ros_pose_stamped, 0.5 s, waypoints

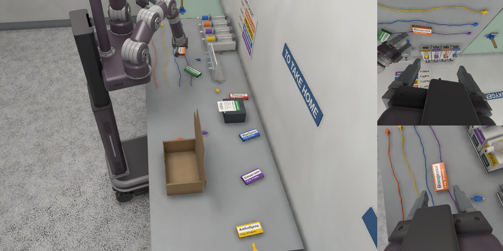R 412 244 939, 23 61 -76, 94 -35 0, 65. L 300 408 1135, 68 1 -73, 23 94 23, 94. Base. Camera -116 -1465 2186, 21 63 -75, 95 -32 0
right_pose: {position: {x: 0.4122, y: 0.2437, z: 0.9391}, orientation: {x: -0.771, y: -0.536, z: -0.284, w: 0.195}}
right_gripper: {position: 0.0650}
left_pose: {position: {x: 0.2999, y: 0.4079, z: 1.1351}, orientation: {x: 0.153, y: 0.918, z: 0.067, w: 0.360}}
left_gripper: {position: 0.0940}
base: {forward: 0.0000, left: 0.0000, turn_left: 0.000}

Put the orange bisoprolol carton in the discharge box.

right_pose: {position: {x: 0.4378, y: 0.3109, z: 0.8809}, orientation: {x: -0.770, y: -0.537, z: -0.284, w: 0.197}}
right_gripper: {position: 0.0620}
left_pose: {position: {x: 0.2999, y: 0.4078, z: 1.1351}, orientation: {x: 0.154, y: 0.918, z: 0.067, w: 0.360}}
base: {forward: -0.0001, left: -0.0001, turn_left: 0.000}
